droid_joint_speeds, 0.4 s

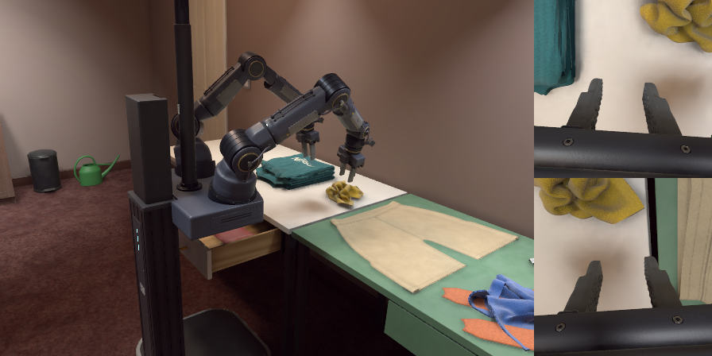R joints 6 54 13 75 -21 48 16, 604 -130 943, 11 27 -96, -2 -96 -28, 42. L joints -34 57 -36 78 11 45 4, 594 99 971, 18 0 -98, 0 -100 0, 40. Torso joints 590. Base. Camera -563 -1260 1491, 53 78 -33, 83 -56 2

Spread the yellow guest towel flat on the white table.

[0.53, 0.37, 0.39, -0.37, 0.38, 0.19, -0.56, 0.62, 0.00, 0.00, 0.00, 0.00, 0.00, 0.00, 0.00, 0.64, 0.000, 0.000, 0.000, 0.000]
